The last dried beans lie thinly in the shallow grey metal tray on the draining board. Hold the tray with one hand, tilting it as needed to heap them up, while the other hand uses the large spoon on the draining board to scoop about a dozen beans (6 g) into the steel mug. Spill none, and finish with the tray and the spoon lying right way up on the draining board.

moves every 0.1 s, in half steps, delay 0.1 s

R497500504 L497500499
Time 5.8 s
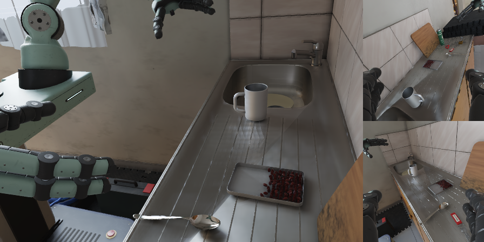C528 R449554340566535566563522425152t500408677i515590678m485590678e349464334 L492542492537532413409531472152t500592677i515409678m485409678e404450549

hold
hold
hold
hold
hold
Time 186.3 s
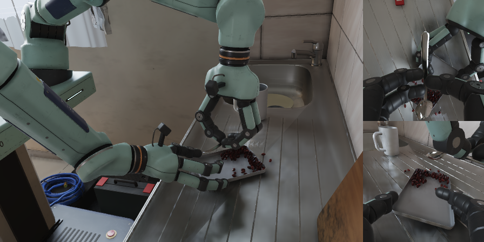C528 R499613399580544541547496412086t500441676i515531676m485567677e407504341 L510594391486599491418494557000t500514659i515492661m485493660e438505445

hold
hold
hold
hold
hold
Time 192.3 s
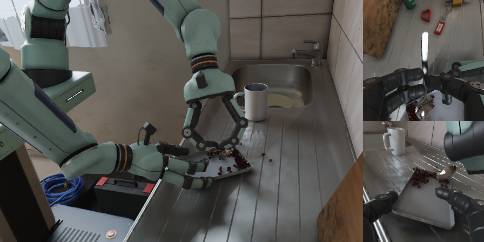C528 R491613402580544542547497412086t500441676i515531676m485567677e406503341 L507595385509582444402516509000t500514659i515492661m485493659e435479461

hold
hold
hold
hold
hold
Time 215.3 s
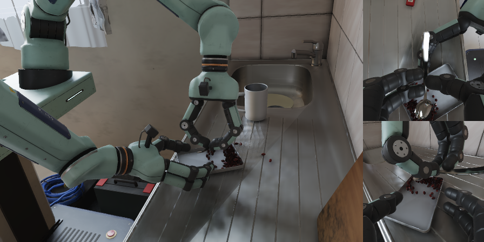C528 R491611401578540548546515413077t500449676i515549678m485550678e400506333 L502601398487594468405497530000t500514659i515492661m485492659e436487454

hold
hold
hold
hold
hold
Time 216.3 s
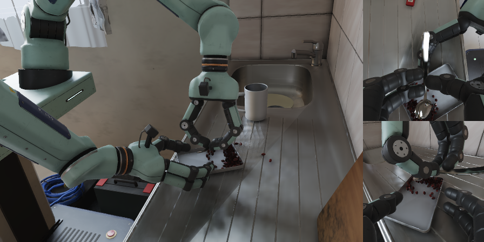C528 R491611401578540548546515413077t500449676i515549678m485550678e400506333 L502601398487594468405497530000t500514659i515492661m485492659e436487454

hold
hold
hold
hold
hold
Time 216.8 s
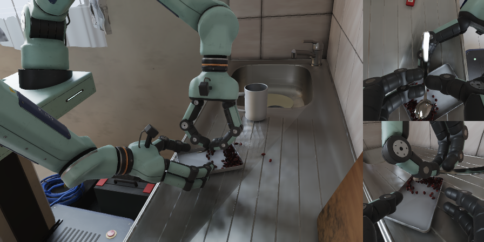C528 R491611401578540548546515413077t500449676i515549678m485550678e400506333 L502601398487594468405497530000t500514659i515492661m485492659e436487454

hold
hold
hold
hold
hold
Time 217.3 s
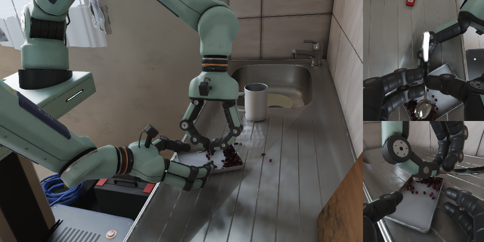C528 R491611401578540548546515413077t500449676i515549678m485550678e400506333 L502601398487594468405497530000t500514659i515492661m485492659e436487454

hold
hold
hold
hold
hold
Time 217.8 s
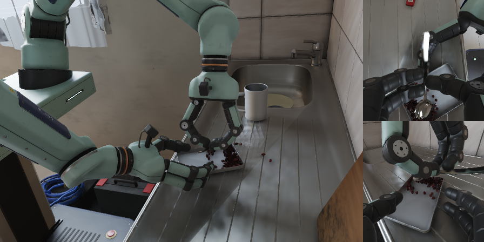C528 R491611401578540548546515413077t500449676i515549678m485550678e400506333 L502601398487594468405497530000t500514659i515492661m485492659e436487454

hold
hold
hold
hold
hold
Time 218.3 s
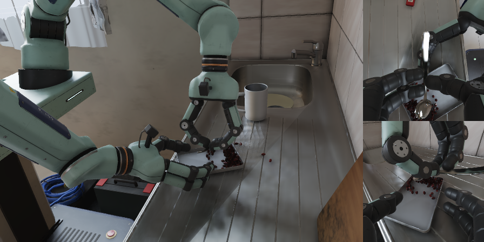C528 R491611401578540548546515413077t500449676i515549678m485550678e400506333 L502601398487594468405497530000t500514659i515492661m485492659e436487454

hold
hold
hold
hold
hold
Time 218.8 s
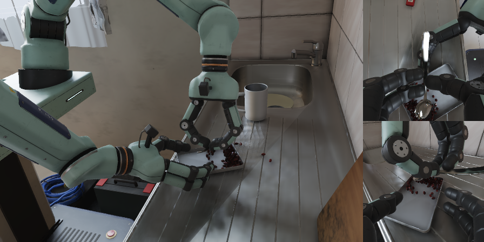C528 R491611401578540548546515413077t500449676i515549678m485550678e400506333 L502601398487594468405497530000t500513659i515492661m485492659e436487454

hold
hold
Li500503498
hold
hold
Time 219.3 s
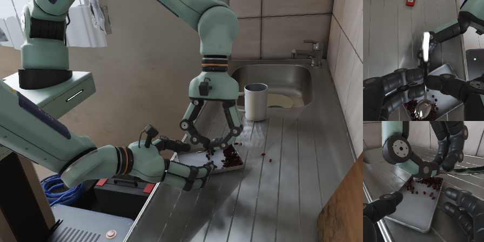C528 R491611401578540548546515413077t500449676i515549678m485550678e400506333 L502601398487594468405497530000t500513659i515492660m485492659e436487454

hold
hold
hold
hold
hold
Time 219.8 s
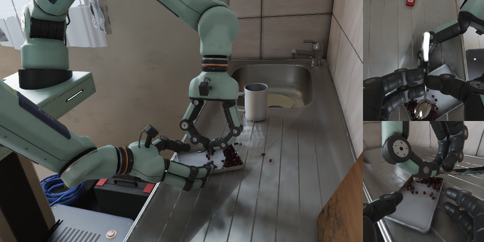C528 R491611401578540548546515413077t500449676i515549678m485550678e400506333 L502601398487594468405497530000t500513659i515492660m485492659e436487454

hold
hold
hold
hold
hold
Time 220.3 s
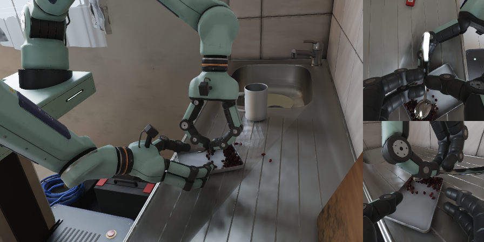C528 R491611401578540548546515413077t500449676i515549678m485550678e400506333 L502601398487594468405497530000t500513659i515492660m485492659e436487454

hold
hold
hold
hold
Li500501500m500503499
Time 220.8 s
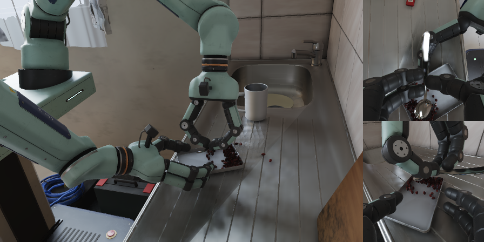C528 R491611401578540548546515413077t500449676i515549678m485550678e400506333 L502601398487594468405497530000t500513659i515492660m485492659e436487454

hold
hold
hold
hold
hold
